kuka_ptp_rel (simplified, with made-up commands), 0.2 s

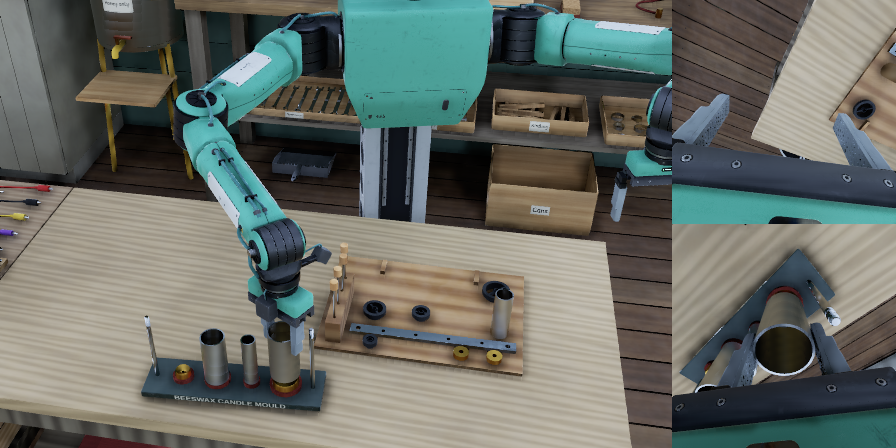R joints 91 34 -99 59 95 -83 -111, 757 -323 913, 0 0 -100, 70 71 0, 55. L joints 101 54 -92 91 97 -97 37, 623 356 1048, 0 0 -100, 0 -100 0, 110. Torso joints 600. Camera 1808 -307 1923, -81 6 -59, 8 100 -1

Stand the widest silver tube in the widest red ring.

R: PTP_REL {A1 -0.24, A2 -0.06, A3 0.01, A4 -0.09, A5 -0.09, A6 0.20, A7 -0.01}
R: GRIP(44.6)
